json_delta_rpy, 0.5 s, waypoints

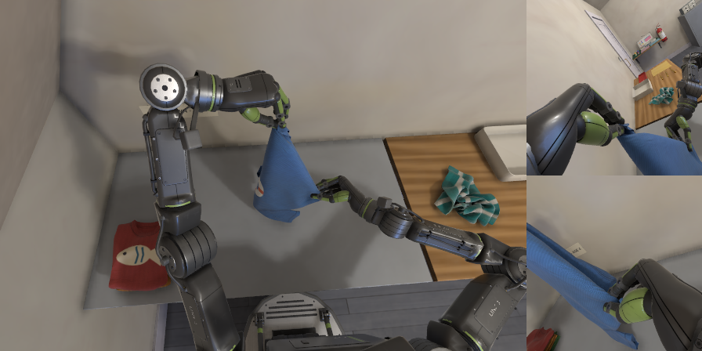R 473 -26 240, 8 93 -35, 100 -9 -1, 0, tips 16 35 125, 22 50 126, 8 49 127, -12 47 121, -28 49 109. L 509 94 524, 9 -50 -86, -14 85 -51, 0, tips 15 -39 125, 22 -50 125, 7 -49 126, -13 -47 122, -27 -49 109. Base. Camera 181 147 920, 46 -3 -89, -6 -100 0

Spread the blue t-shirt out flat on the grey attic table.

{"right": {"position": {"x": -0.3, "y": -30.9, "z": 7.6}, "rotation": {"roll": -3.3, "pitch": 0.1, "yaw": 1.1}, "thumb": {"thumb_x": 4.2, "thumb_y": 38.0, "thumb_z": -18.7}, "index": {"index_x": -3.5, "index_y": -20.4, "index_z": -9.9}, "middle": {"middle_x": -2.8, "middle_y": -12.7, "middle_z": -7.1}, "ring": {"ring_x": 0.0, "ring_y": 0.3, "ring_z": 0.4}, "little": {"little_x": 0.1, "little_y": 0.7, "little_z": 0.0}}, "left": {"position": {"x": 0.1, "y": -0.2, "z": 0.2}, "thumb": {"thumb_x": 4.9, "thumb_y": -35.3, "thumb_z": -18.3}, "index": {"index_x": -4.0, "index_y": 19.9, "index_z": -9.8}, "middle": {"middle_x": -2.1, "middle_y": 11.7, "middle_z": -6.6}, "ring": {"ring_x": 0.0, "ring_y": 0.1, "ring_z": 0.0}, "little": {"little_x": 0.1, "little_y": 0.0, "little_z": 0.0}}, "base": {"forward": 0.1, "left": -0.1, "turn_left": 0.0}}
